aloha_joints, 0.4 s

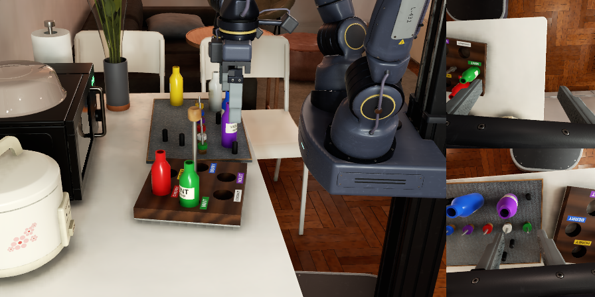R joints -24 22 -12 118 -20 47 18, 382 -157 956, 0 1 -100, -15 99 1, 47. L joints 0 -2 -16 99 -20 78 -12, 349 383 1110, 0 0 -100, 0 100 0, 110. Torso joints 529. Base. Camera 348 1308 1474, 2 -90 -44, -100 -3 2
[-0.007, -0.031, -0.280, 1.722, -0.353, 1.365, -0.215, 1.00, -0.410, 0.384, -0.217, 2.051, -0.356, 0.814, 0.318, 0.43, 0.529, 0.000, 0.000, 0.000]

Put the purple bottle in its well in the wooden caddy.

[-0.008, -0.030, -0.280, 1.722, -0.353, 1.365, -0.214, 1.00, -0.327, 0.388, -0.256, 2.146, -0.399, 0.688, 0.241, 0.43, 0.529, 0.000, 0.000, 0.000]
